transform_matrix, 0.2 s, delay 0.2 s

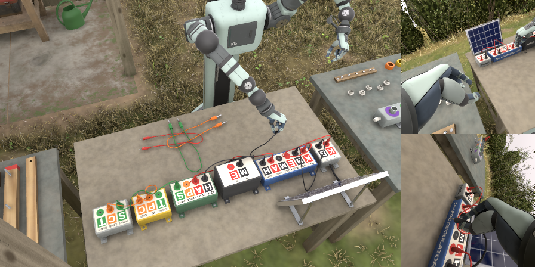R 594 -3 143, 30 -5 -95, 33 94 5, 1, tips 11 30 105, 13 49 106, 6 38 53, -8 36 47. L 347 374 254, 6 -54 -84, -99 -12 0, 14, tips 13 -21 104, 13 -58 105, 5 -37 62, -8 -34 56. Base. Camera 1259 -561 1238, -56 17 -81, 30 95 0
right matrix: -0.896 0.329 0.299 0.594 0.328 0.943 -0.055 -0.003 -0.300 0.049 -0.953 0.143; gripper: 0.001; thumb: 0.011 0.030 0.105; index: 0.013 0.049 0.106; middle: 0.006 0.038 0.053; ring: -0.008 0.036 0.047
left matrix: 0.099 -0.993 0.064 0.347 -0.831 -0.118 -0.543 0.374 0.547 0.001 -0.837 0.254; gripper: 0.014; thumb: 0.013 -0.021 0.104; index: 0.013 -0.058 0.105; middle: 0.005 -0.037 0.062; ring: -0.008 -0.034 0.056
base: 0.000 0.000 0.000

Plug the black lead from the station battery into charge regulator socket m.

right matrix: -0.801 0.210 0.561 0.642 0.208 0.976 -0.069 -0.011 -0.561 0.061 -0.825 0.130; gripper: 0.000; thumb: 0.014 0.044 0.101; index: 0.015 0.036 0.101; middle: 0.005 0.038 0.053
left matrix: 0.098 -0.993 0.065 0.347 -0.831 -0.118 -0.544 0.374 0.547 -0.001 -0.837 0.254; thumb: 0.013 -0.020 0.104; ring: -0.008 -0.034 0.055
